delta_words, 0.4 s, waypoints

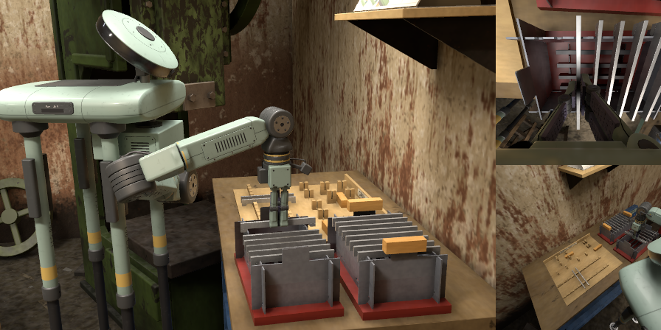R 61 473 1241, 0 100 0, 14 0 -99, 5. Base. Camera 630, -1 26 97, 100 3 0

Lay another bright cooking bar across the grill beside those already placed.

R down 8 close 5 B500500500
